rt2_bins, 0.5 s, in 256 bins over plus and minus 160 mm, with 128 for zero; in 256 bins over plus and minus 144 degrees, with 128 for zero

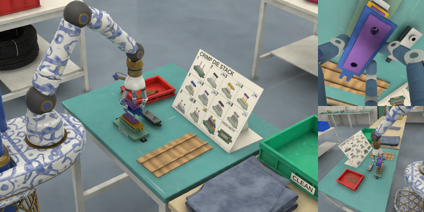R 470 -6 130, -3 0 -100, 100 -2 -3, 40, tips 0 -43 149, 18 11 147, -18 11 148. Base. Camera -522 -1468 1279, 51 66 -55, 80 -60 1

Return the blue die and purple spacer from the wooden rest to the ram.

0 128 128 124 128 128 128 209 128 128 128 128 128 128 128 128 128 128 128 128
